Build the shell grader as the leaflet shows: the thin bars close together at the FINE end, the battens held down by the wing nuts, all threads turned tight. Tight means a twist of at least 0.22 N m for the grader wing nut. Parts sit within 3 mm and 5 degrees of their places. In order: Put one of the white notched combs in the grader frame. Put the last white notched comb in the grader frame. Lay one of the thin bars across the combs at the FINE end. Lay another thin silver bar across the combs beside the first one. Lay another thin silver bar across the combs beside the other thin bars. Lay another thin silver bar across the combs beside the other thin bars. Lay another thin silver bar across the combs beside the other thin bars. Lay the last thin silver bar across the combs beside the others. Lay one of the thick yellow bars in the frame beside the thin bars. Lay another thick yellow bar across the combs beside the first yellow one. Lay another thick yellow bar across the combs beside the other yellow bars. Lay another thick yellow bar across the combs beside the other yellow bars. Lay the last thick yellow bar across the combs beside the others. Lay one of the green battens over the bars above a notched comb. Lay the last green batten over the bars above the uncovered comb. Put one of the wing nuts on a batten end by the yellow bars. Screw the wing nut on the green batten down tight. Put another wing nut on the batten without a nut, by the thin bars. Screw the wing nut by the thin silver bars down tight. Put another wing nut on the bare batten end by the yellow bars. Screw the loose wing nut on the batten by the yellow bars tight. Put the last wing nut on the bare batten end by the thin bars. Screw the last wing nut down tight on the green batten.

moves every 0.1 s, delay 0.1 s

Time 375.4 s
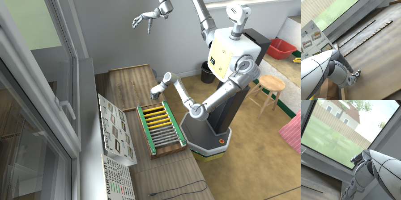C546 R485650573458590488410457490104t509490633i525612635m507613635r489613631e584603647 L510765507500600500597500525005t516465634i517434635m507453580r489457571e580726437

hold
hold
Lt500499500i500501500
Lt501495500i501505500
hold
Li500505500
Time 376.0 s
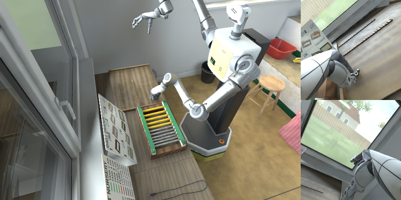C546 R485650573458590488410457490104t509490633i525612635m507613635r489613631e584603647 L510766506500600500597500525001t516462634i517437636m507453580r489457571e581726437

Lt501496500i500505500
Li500505500
Lt501496501i501505500
Lt500494498i501508497
Lt502478490i504523489m500500497r500500497
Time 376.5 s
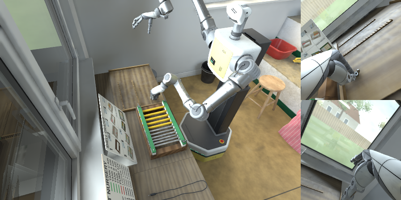C546 R485650573458590488410457490104t509490633i525612635m507613635r489613631e584603647 L510765506500600500597500525000t517458635i518442636m507453580r489457571e581726437

Lt505464480i508536478
Lt505460477i508538475m500500496r500500497
Lt505461478i507539475m500500497r500500497
Lt505461478i508538475m500500497r500500497
Lt505461478m500500497r500500497
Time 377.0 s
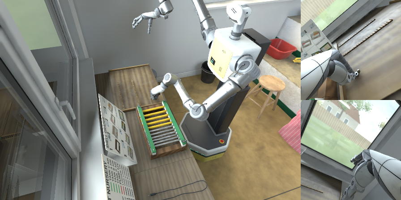C546 R485650573458590488410457490104t509490633i525612635m507613635r489613631e584603647 L510766506500600500597500525000t517456634i518444635m507453576r489456567e581726437

Lt505461478m500500497r500499497
Lt505461478m500500497r500499497
L501493500t505461477m500500497r500499497
L501486499t505461477m500500497
L501476497t505461478m500499497r500499498
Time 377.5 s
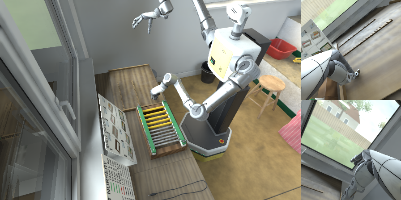C546 R485650573458590488410457490104t509490633i525612635m507613635r489613631e584603647 L510764507500600500597500525000t518456633i518444635m507453571r489455562e580726437

L501468494t505462478
L501458488t505462478r500498499e489484491
L501452482t505462478e488480487
L501455472t505462478e494481479
L501464460500501500500t505462478e503484470
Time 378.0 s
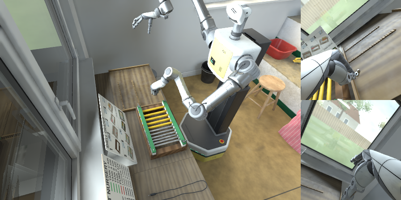C546 R485650573458590488410457490104t509490633i525612635m507613635r489613631e584603647 L510744501499600500597501525000t518456633i518444635m507452568r489453560e576718431

L501478450500502501500t505462478e513487462
L501490445499502501500t505462478e520490459
L501496443499502501500t505462478e525491459
L500497444500502501500t505462478e528491460
L500498443500502501500t505462478e530490462
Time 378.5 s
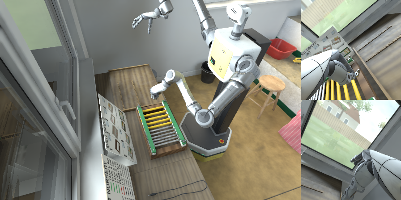C546 R485650573458590488410457490104t509490633i525612635m507613635r489613631e584604648 L509736473498600499597502522000t518456633i518444635m507452568r489453560e587713409

L501497443500502502500t505462478e531489464
L501497443499502502500t505462478e532488466
L501498443499502502500t505462478e531486469
L501498443500502501500t505462478
L501498443500503501500t505462478
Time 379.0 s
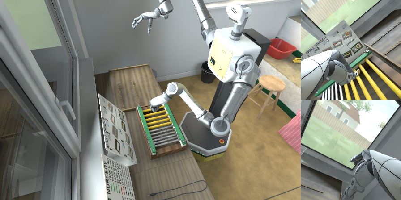C546 R485650573458590488410457490104t509490633i525612635m507613635r489613631e584604648 L507735443495600499598505518000t518456633i518444635m507452568r489453560e603706391

L501497444500503502500t505462478
L501497444500502502500t505462478
L501497443500502502500t505462478
L501498444500502502500t505462478
L501497444499502502500t505462478e519482487
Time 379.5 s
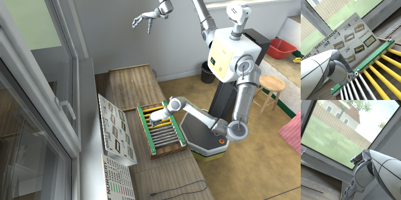C546 R485650572458590488410457490104t509490633i525612635m507613635r489613631e585604648 L506734413493600500599507513000t518456633i518444635m507452568r489453560e617697380

L501497444499502502500t505462478e515482489
L501498446500502502500t505462478e512484491
L501500451t505462478
L501505463499501501500t505462478
L500510476499501501500t505462478
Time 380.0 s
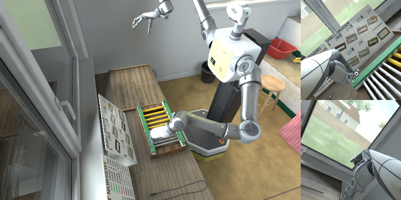C546 R485650572458590488410457490104t509490633i525612635m507613635r489613631e584604648 L505734387491600500599509510000t518456633i518444635m507452568r489453560e622690376

L501513487t505462478
L501512493t505462478
L501507497t506462478
Lt506462478
L501499501t506462478
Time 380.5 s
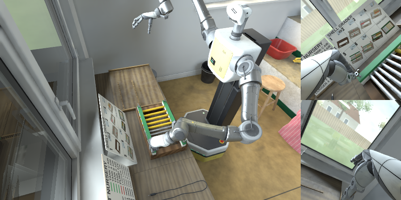C546 R485650572458590488410457490104t509490633i525612635m507613635r489613631e584604648 L505740379490600499599510509000t518456633i518444635m507452568r489453560e623691376

Lt506462478
Lt506462478
Lt506462478
Lt506462478
L500498501t506462478
Lt506462478
L501499501t506462478
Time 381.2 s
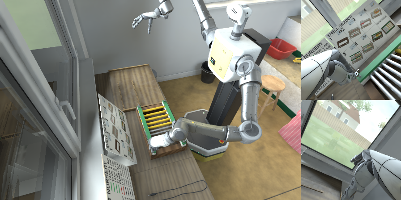C546 R485650572458590488410457490104t509490633i525612635m507613635r489613631e584604648 L504740380490600499599510509000t518456633i518444635m507452568r489453560e623691376

Lt506462478
Lt506462478
L501499501500500501500t506462478
L501500501499500502500t506462478
L501501501498500503500t506462478
L501502501t506462478
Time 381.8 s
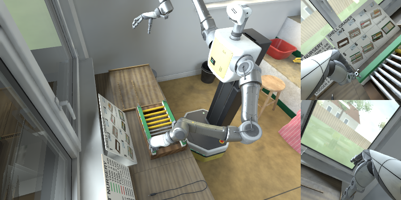C546 R485650572458590488410457490104t509490633i525612635m507613635r489613631e584604648 L504740380488599498599513509000t518456633i518444635m507452568r489453560e624693376

L501502501t506462478
L500502500t506462478
L501502500t506462478
L502501501t506462478
Lt506462478
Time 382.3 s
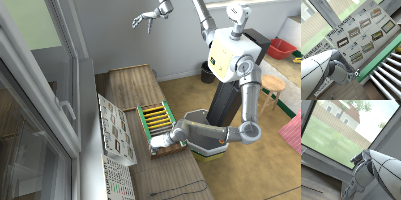C546 R485650572458590488410457490104t509490633i525612635m507613635r489613631e584604648 L504742380487599498599513509000t518456633i518444635m507452568r489453560e624694376

L502499501t506462478
Lt506462478
L500500500t506462478
Lt506462478
L500501501t506462478
